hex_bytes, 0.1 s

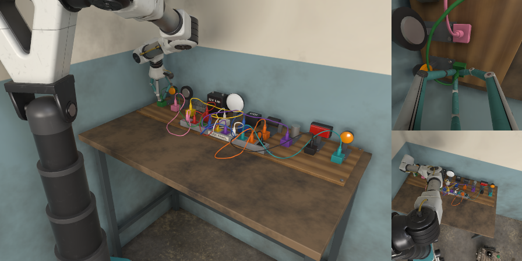R -179 555 1446, 3 94 34, -90 17 -41, 6, tips 0 -8 197, 7 8 197, -10 1 198. Base. Camera 608, -1 46 89, 100 1 0

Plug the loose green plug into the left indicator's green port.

7F98017F1800800800CBA800800800800800800800800800800800800
